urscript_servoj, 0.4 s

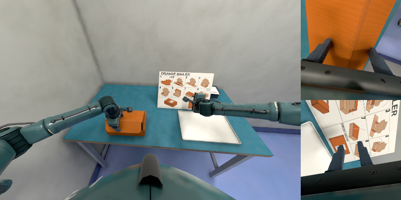R joints 83 51 -115 100 7 -53 15, 609 -286 188, 86 -13 -50, 49 -9 87, 30. L joints 53 43 -71 104 52 -81 -35, 477 185 117, 24 -1 -97, -97 3 -24, 85. Torso joints 454. Base. Head 0 42. Camera 112 0 629, 74 0 -67, 0 -100 0
servoj([1.4568, 0.8823, -2.0018, 1.7494, 0.1308, -0.9326, 0.2662]) # right
rq_move(185) # right
servoj([0.9312, 0.7505, -1.2323, 1.8079, 0.9078, -1.4171, -0.6099]) # left
rq_move(58) # left
set_torso([0.454])
set_base([0.000, 0.000, 0.0000])
set_head([0.0005, 0.7319])

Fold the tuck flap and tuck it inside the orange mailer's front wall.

servoj([1.4539, 0.8807, -2.0019, 1.7463, 0.1277, -0.9314, 0.2687]) # right
servoj([0.9589, 0.7418, -1.2196, 1.7996, 0.9375, -1.4437, -0.6281]) # left
rq_move(88) # left
set_base([0.000, 0.000, 0.0003])
set_head([0.0034, 0.7314])
